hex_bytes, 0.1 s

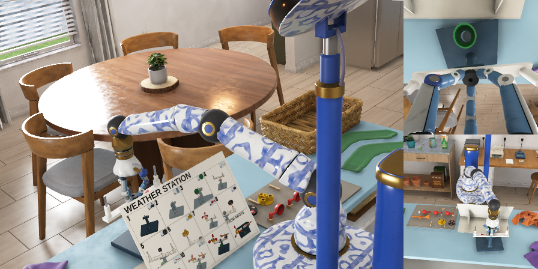R -315 888 1422, 2 100 -1, -97 1 -25, 25, tips 0 -21 146, 18 9 146, -17 10 146. Base. Camera 1048, -4 43 90, 100 10 0

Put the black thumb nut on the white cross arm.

7F380C8007F6807AD1EE3800800800800800800800800800800800800
